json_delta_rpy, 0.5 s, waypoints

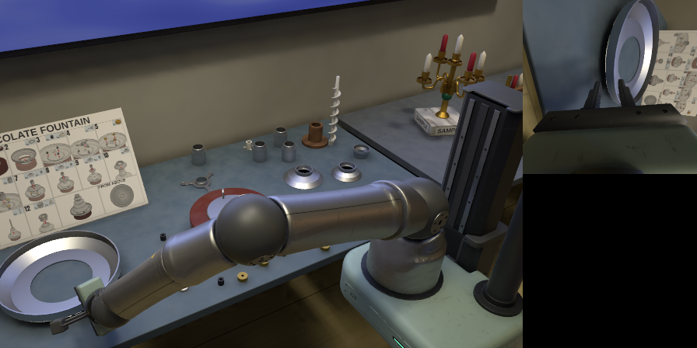R 621 -339 54, 16 -75 -64, 13 -63 77, 30. Base. Camera 653 477 874, -42 -73 -54, -87 50 1

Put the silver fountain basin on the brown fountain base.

{"arm": {"position": {"x": 6.6, "y": -31.1, "z": -26.1}, "rotation": {"roll": 0.1, "pitch": -0.5, "yaw": 0.1}}}
